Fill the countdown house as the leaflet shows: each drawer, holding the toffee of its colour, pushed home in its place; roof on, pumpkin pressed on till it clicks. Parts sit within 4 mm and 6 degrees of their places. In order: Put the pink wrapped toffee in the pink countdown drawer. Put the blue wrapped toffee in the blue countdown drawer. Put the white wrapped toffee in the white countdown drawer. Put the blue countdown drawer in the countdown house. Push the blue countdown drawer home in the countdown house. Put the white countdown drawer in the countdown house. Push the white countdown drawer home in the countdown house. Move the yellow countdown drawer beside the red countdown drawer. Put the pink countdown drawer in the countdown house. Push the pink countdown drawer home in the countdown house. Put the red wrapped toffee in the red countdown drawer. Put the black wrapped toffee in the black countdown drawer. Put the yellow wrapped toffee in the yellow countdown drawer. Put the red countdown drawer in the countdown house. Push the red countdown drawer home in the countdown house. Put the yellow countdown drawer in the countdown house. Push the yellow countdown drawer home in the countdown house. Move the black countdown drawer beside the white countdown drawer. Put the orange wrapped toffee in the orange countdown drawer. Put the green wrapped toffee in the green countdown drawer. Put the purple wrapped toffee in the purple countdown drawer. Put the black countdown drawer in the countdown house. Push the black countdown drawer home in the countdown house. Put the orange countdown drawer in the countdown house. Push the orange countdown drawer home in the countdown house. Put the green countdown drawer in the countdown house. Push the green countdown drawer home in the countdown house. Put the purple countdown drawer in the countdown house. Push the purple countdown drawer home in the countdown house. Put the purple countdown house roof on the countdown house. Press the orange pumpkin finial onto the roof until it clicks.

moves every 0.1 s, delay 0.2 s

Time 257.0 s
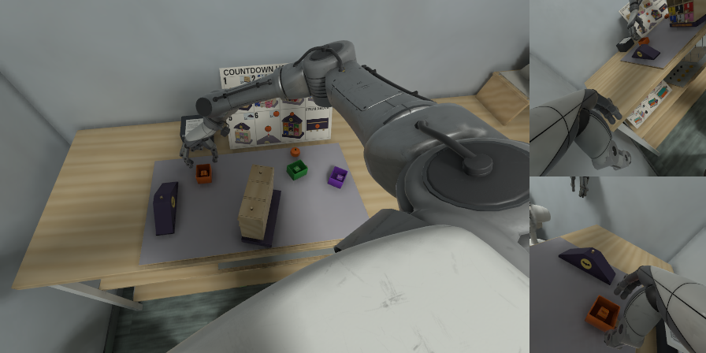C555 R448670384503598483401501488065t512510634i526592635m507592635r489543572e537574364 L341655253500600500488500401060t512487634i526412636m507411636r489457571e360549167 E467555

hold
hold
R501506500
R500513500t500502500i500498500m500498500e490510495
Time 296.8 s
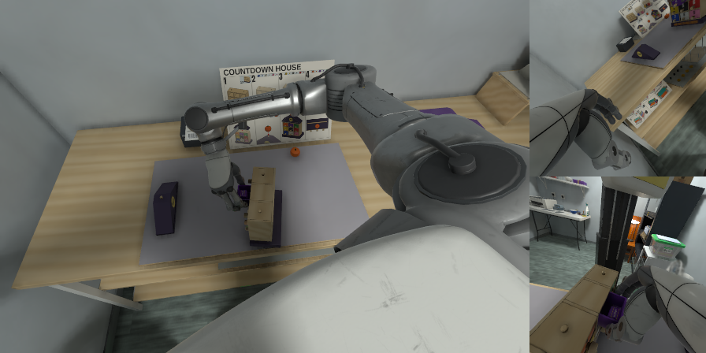C555 R486652339538592497493500400044t513519634i525579635m507580635r489547560e548583361 L341655253500600500488500401060t512487634i526412636m507411636r489457571e360549167 E467555

R502500500t500499500i500499500m500499500
Ri500501500m500501500
R502500500
Rt500501500i500501500m500501500
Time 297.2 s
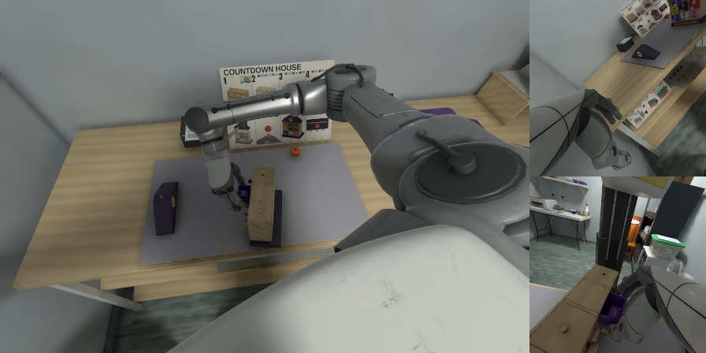C555 R486652339538592497493500400047t513517634i526580635m507580635r489547560e548583362 L341655253500600500488500401060t512487634i526412636m507411636r489457571e360549167 E467555

Rt500499500i500501500m500501500
R496499499t499496500i500505500m500505500
R488498499500499499500t499494500i500508500m500508500r500498505
R479497500500498498500t499496500m500506500e469497500
R472497501500497497500t500499500i500503500r500499506e460498498
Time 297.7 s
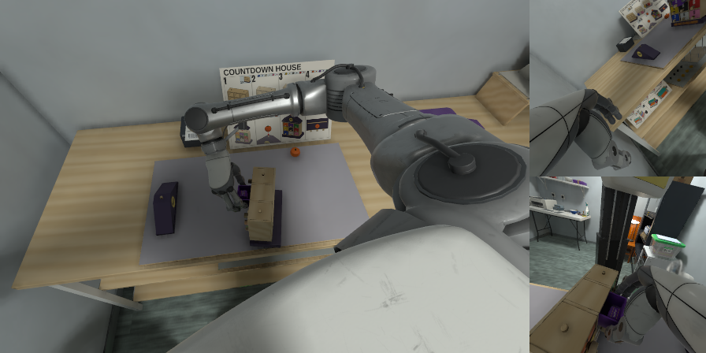C555 R485652339538592497493500400051t513515634i526582635m507583635r489547560e548584361 L341655253500600500488500401060t512487634i526412636m507411636r489457571e360549167 E467555

R473497506500497497500t500501500r500499506
R482497513501498497500r500499505
R495498516r500498504
R507498515r500499502
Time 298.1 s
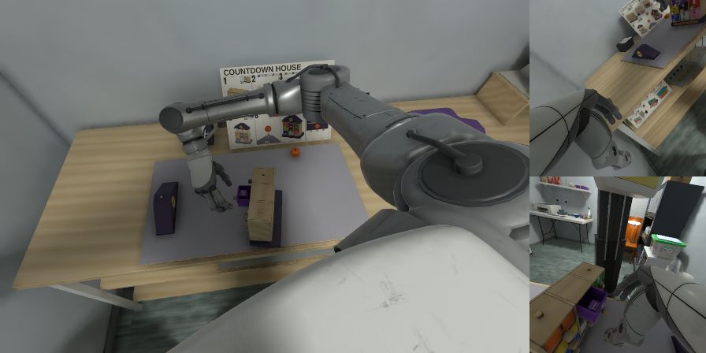C555 R475651340543590498497499400060t512512634i526589635m507589635r489545567e534583361 L341655253500600500488500401060t512487634i526412636m507411636r489457571e360549167 E467555

R514499511
R516499504
R516499500
R515499499
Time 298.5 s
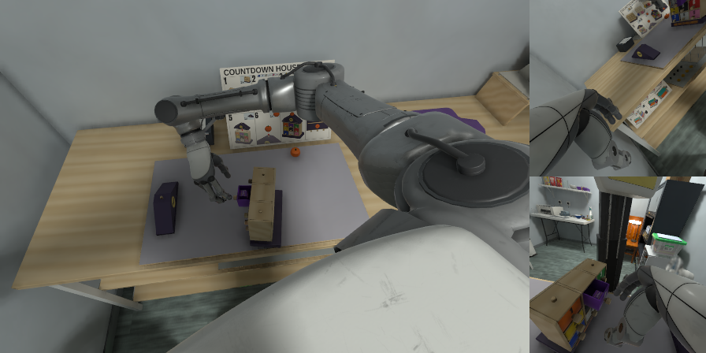C555 R475650347544590499497500400060t512513634i526589635m507589635r489543571e533582361 L341655253500600500488500401060t512487634i526412636m507411636r489457571e360549167 E467555

R517500498
R519500498
R518499499
R515499499
